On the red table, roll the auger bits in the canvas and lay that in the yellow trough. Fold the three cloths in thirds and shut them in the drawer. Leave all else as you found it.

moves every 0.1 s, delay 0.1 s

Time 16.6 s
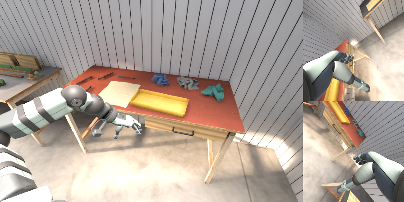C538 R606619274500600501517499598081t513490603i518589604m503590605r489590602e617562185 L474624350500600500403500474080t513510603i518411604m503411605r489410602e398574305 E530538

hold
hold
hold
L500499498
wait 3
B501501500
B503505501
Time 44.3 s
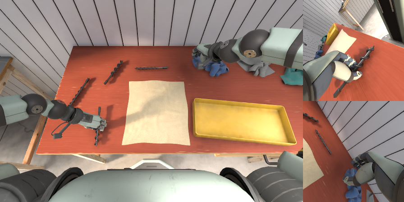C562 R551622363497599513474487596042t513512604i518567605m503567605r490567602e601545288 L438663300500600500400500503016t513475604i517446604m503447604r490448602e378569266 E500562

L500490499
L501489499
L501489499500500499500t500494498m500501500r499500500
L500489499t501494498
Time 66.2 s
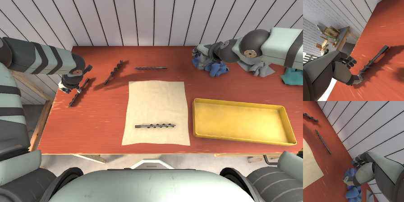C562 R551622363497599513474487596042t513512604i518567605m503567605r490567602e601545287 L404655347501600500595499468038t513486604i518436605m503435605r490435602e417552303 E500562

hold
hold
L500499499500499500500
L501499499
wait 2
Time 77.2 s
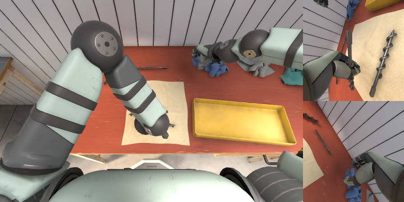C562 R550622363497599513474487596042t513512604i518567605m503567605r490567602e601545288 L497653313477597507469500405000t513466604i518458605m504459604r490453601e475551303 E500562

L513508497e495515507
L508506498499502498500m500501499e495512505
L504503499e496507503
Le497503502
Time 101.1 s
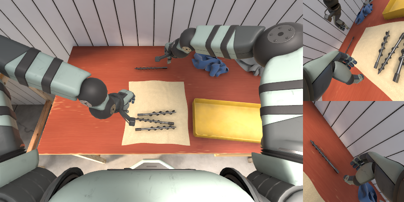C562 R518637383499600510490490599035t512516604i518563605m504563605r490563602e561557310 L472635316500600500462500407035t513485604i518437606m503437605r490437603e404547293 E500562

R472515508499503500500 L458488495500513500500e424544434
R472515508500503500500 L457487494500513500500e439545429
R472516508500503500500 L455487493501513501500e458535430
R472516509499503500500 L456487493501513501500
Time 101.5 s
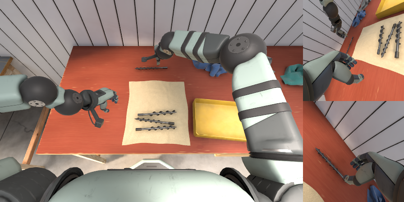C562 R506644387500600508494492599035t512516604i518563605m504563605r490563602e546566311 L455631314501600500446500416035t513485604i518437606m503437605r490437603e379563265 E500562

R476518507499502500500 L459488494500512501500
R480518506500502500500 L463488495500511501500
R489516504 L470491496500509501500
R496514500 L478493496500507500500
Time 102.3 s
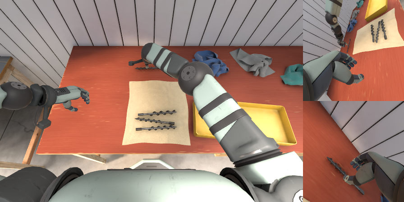C562 R495655391500600507497493600035t512516604i518563605m504563605r490563602e530580308 L433625311500600500429501430035t513485604i518437606m503437605r490437603e373572243 E500562

hold
hold
L502499499
R502498497 L503499499
hold
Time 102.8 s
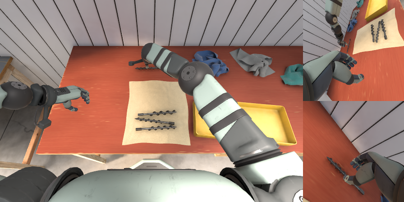C562 R496654391500600507497493600035t512516604i518563605m504563605r490563602e530580308 L433625311500600500429500429035t513485604i518437606m503437605r490437603e373572243 E500562

hold
hold
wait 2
Re503508499
R502499498
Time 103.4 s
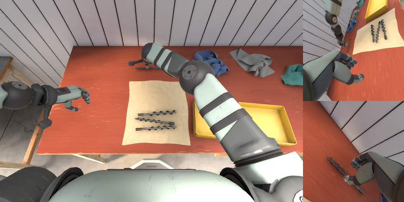C562 R495654390500600508497492600035t512516604i518563605m504563605r490563602e531580308 L434625311500600500429500429035t513485604i518437606m503437605r490437603e373572244 E500562

Re504512500
Re504512500
Re505512500
R502500498e504511500
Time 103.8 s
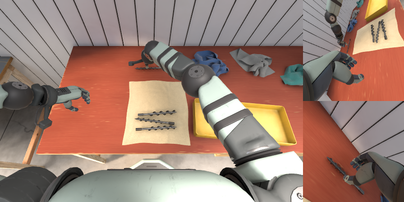C562 R496654391500600507497493600035t512516604i518563605m504563605r490563602e534584308 L434625311500600500429500429035t513485604i518437606m503437605r490437603e373572244 E500562

Re505510499
Re505510499
R502499497e505512499
Re506513499
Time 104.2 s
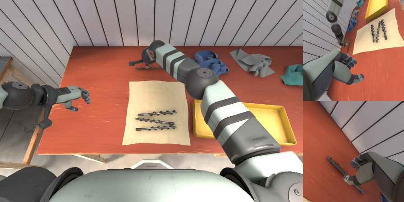C562 R496655391500600508497492600035t512516604i518563605m504563605r490563602e537589308 L434625311500600500429500429035t513485604i518437606m503437605r490437603e373572243 E500562

Re505513498
R501499498499500501500e504514497
Re505518496
Re505519495
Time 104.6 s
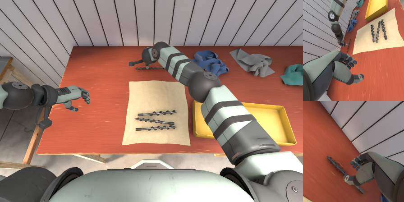C562 R496655390500600507497493600035t512516604i518563605m504563605r490563602e541594307 L434625311500600500429500429035t513485604i518437606m503437605r490437603e373572243 E500562

R501498498501500500500e502514496
R502500499e499511496
R502503499500500500500e497506497
R502505499
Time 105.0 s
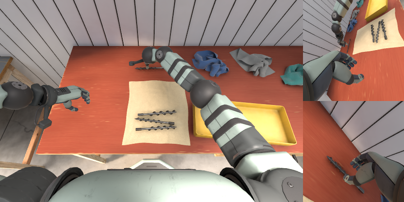C562 R496655391500600507497493600035t512516604i518563605m504563605r490563602e542599306 L433625311500600500429500429035t513485604i518437606m503437605r490437603e373572243 E500562

R502505500499499500500
R502504500
R502504500
R502505500499500500500
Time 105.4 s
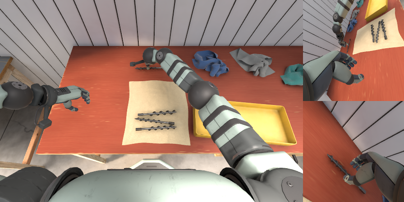C562 R496657391500600506497494600035t512516604i518563605m504563605r490563602e540598306 L433625311500600500429500429035t513485604i518437606m503437605r490437603e373572243 E500562

R502505500
R502504500499499501500
R502504499
R502504499499499500500
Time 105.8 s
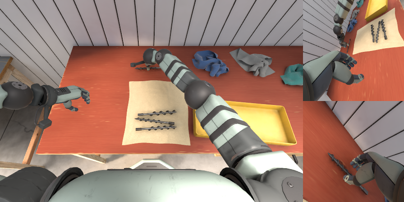C562 R497660392499600504496496600035t512516604i518563605m504563605r490563602e537597306 L434625311500600500429500429035t513485604i518437606m503437605r490437603e373572243 E500562

R502505499
R502504499
R502503498
R502501497
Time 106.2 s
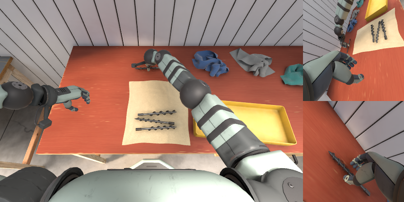C562 R497662392500600503495497600035t512516604i518563605m504563605r490563602e532595305 L434625311500600500429500429035t513485604i518437606m503437605r490437603e373572244 E500562

R502501497
R502501497
R501501497
R501501497e497501499
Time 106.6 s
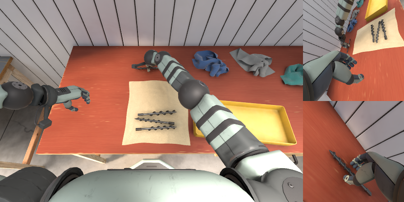C562 R497663392500600503495497600035t512516604i518563605m504563605r490563602e532595305 L433625311500600500429500429035t513485604i518437606m503437605r490437603e373572244 E500562

Re498502499
R502499497
Rt501500501e497497500
hold
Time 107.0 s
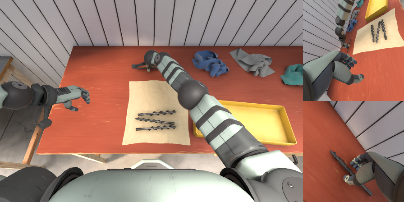C562 R497663393500600503495497600034t512516604i518563605m504563605r490563602e532596305 L434625311500600500429500429035t513485604i518437606m503437605r490437603e373572244 E500562

hold
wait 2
Rt500503500i500498500m500497500r500497500
Rt500506500i500496500m500495500r500495500
Ri500496500m500495500r500495500
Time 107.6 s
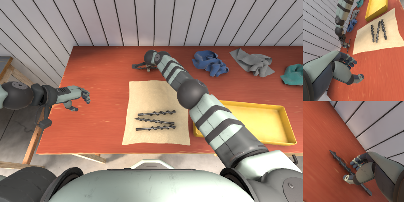C562 R497663393500600503495497600033t513516605i518562605m504562605r490562602e531595305 L433625311500600500429500429035t513485604i518437606m503437605r490437603e373572244 E500562

R502499498t500506500i500496500m500495500r500495500
Rt500506500i500496500m500495500r500495500
R502499498t500506499i500496500m500495500r500495500
Rt500506499i500496500m500495500r500495500
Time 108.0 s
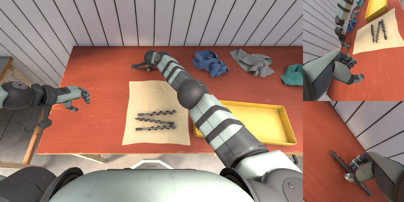C562 R497663393500600503495497600021t513522605i518557605m504555605r490555602e531595305 L433625311500600500429500429035t513485604i518437606m503437605r490437603e373572244 E500562

Rt500506499i500496500m500495500r500495500
Rt500502500i500495500m500495500r500495500
Rt500499500i500495500m500500499r500494500
Rt500502500i500499500m500498499r500496500
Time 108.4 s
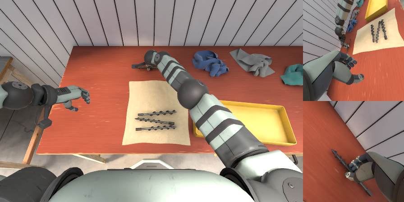C562 R497663393500600503495497600015t513525605i518552605m503551606r490550603e531595305 L433625311500600500429500429035t513485604i518437606m503437605r490437603e373572244 E500562

Rt500508498i500499499m500498499r500499499
Rt501513496i500497498m500496499r500498499
Rt501513496
Ri500495499r500499500
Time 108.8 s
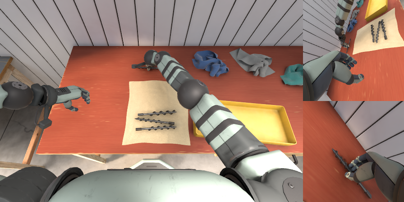C562 R497663392500600503495497600013t513526604i518552605m503551605r489548602e531595305 L434625311500600500429500429035t513485604i518437606m503437605r490437603e373572244 E500562

Rt500510497r500498499
R501500497m500496498
hold
R502499497
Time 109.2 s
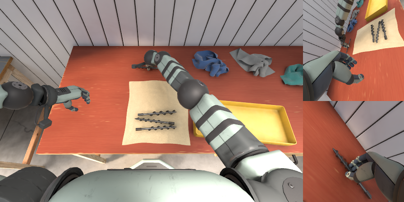C562 R497663393500600503495496600013t513526604i518552605m503551605r489548602e531595305 L433625311500600500429500429035t513485604i518437606m503437605r490437603e373572244 E500562

hold
hold
hold
hold
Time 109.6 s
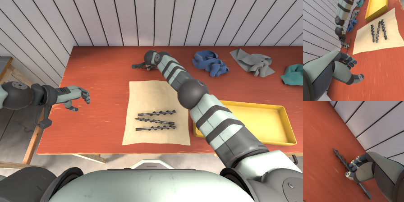C562 R497663392500600503495497600013t513526604i518552605m503551605r489548602e531595305 L433625311500600500429500429035t513485604i518437606m503437605r490437603e373572244 E500562

hold
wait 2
R501497497
R501495497e498495501
R502492498t499510497r501499500
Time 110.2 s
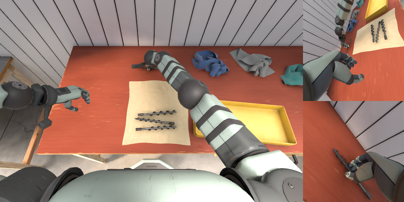C562 R497663392500600503495497600013t513526604i518552605m503551605r489548602e532595305 L434625311500600500429500429035t513485604i518437606m503437605r490437603e373572244 E500562

R502489497
R501489496
R502489497
R502489497
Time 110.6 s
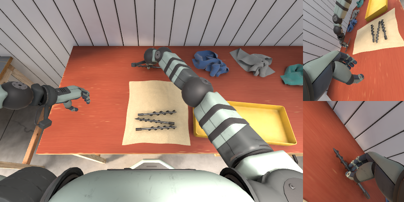C562 R497659392500600503495497600011t513527604i518552605m503550605r490548602e535594306 L433625311500600500429500429035t513485604i518437606m503437605r490437603e373572243 E500562

R502490497
R501492497
R502494497
hold
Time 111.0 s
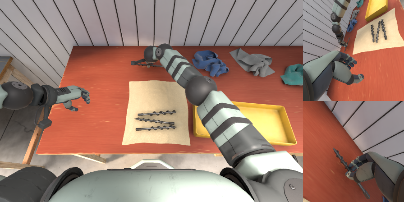C562 R497656392500600503495497600011t513527604i518552605m503550605r490548602e538594307 L433625311500600500429500429035t513485604i518437606m503437605r490437603e373572243 E500562

hold
hold
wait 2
R500499498
Rt499509498i499494498
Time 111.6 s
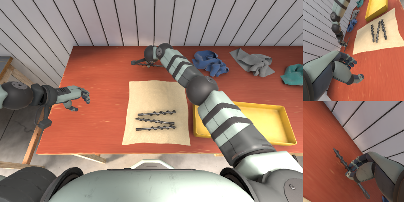C562 R497656391500600503495497600011t513527604i518552605m503550605r490548602e538594307 L433625311500600500429500429035t513485604i518437606m503437605r490437603e373572243 E500562

hold
hold
hold
R503495492
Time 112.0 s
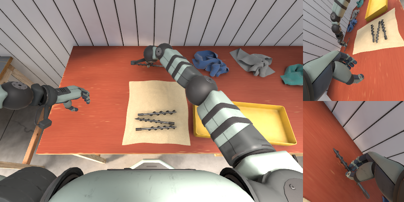C562 R497656392500600503495497600011t512527604i517551605m503550605r490548602e538594307 L433625311500600500429500429035t513485604i518437606m503437605r490437603e373572243 E500562

R504492485500499501500
R506490478
R507490473500498500500
R508492469
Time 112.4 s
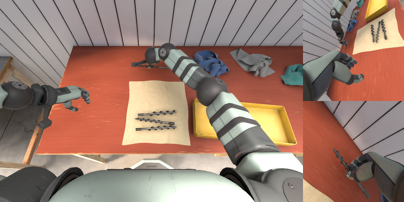C562 R498653384499600503494497600011t512527604i517551605m503550605r490548602e550598307 L433625311500600500429500429035t513485604i518437606m503437605r490437603e373572243 E500562

R507495469e524516493
R507498469499499500500
R507499469499498500500
R508500469499498500500
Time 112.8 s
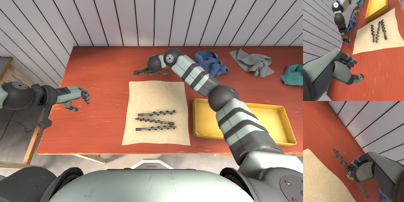C562 R501653371500600503492497600011t512527604i517551605m503550605r490548602e560605304 L433625311500600500429500429035t513485604i518437606m503437605r490437603e373572243 E500562

R508500470
R508500470499499500500
R508499469499498500500
R507499469
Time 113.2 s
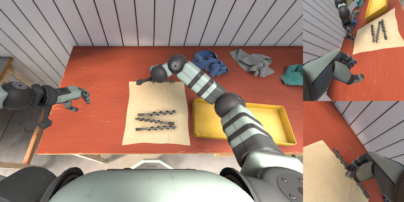C562 R504653359500600502489498599011t512527604i517551605m503550605r490548602e565610300 L433625311500600500429500429035t513485604i518437606m503437605r490437603e373572243 E500562

R507500470499499500500e509502498
R507500470499499500500e510495502
R507499470499498500500e512486506
R506499469e514474511
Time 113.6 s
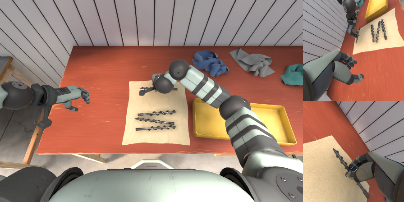C562 R506653346499600501487499599011t512527605i517551605m503550605r490548602e570609300 L433625311500600500429500429035t513485604i518437606m503437605r490437603e373572244 E500562

R508500469499499500500e514465514
R508503470499499500500e511469511
R508506471499499500500e507479507
R506512477e505487504
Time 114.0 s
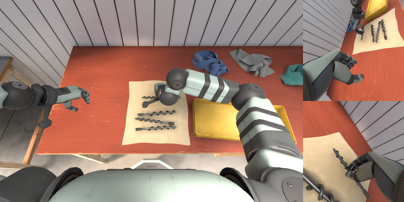C562 R509655334499600500486500599011t512527605i517551605m503550605r490548602e575597305 L433625311500600500429500429035t513485604i518437606m503437605r490437603e373572244 E500562

R504517484e504494502
R503516491e503499499
R502512494e502501499
R502506497
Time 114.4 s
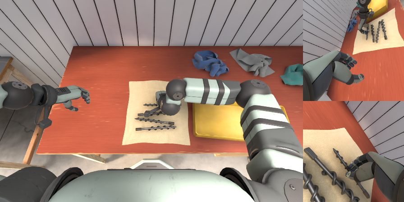C562 R511661330500600500486500599011t512527605i517551605m503550605r490548602e576596305 L433625311500600500429500429035t513485604i518437606m503437605r490437603e373572244 E500562

hold
R500499499
hold
hold
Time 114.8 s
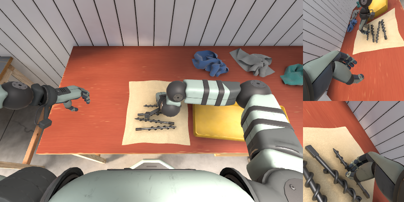C562 R510662330499600500486500599011t512527605i517551605m503550605r490548602e576596305 L433625311500600500429500429035t513485604i518437606m503437605r490437603e373572244 E500562

R501499497
R501499495e498494503
R500499492e496492505
R500499491e495493504
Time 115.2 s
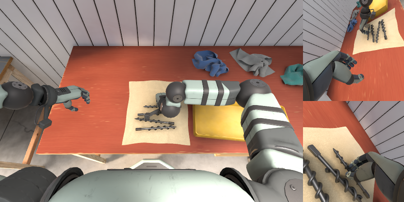C562 R510662328499600500486500599011t512527605i517551605m503550605r490548602e575594305 L433625311500600500429500429035t513485604i518437606m503437605r490437603e373572244 E500562

R500499490e495494504
R501499490e495494503
R501500490500499500500e494493503
R500500490e494494503
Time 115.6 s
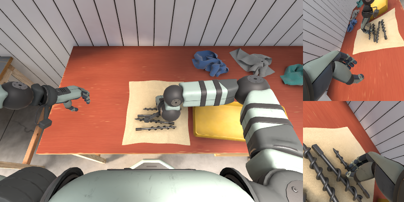C562 R510662325499600500485500599011t512527604i517551605m503550605r490548603e573592307 L433625311500600500429500429035t513485604i518437606m503437605r490437603e373572244 E500562

R500500489e492494503
R500499490e492495503
R500499490e491494503
R501499491e492494503
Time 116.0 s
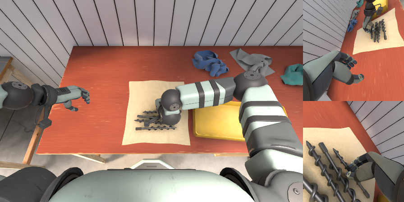C562 R510662321499600500485500599011t512527604i517551605m503550605r490548603e570589308 L433625311500600500429500429035t513485604i518437606m503437605r490437603e373572244 E500562

R501499493e493493502
R501500494500500499500e493495503
Re495496502
hold
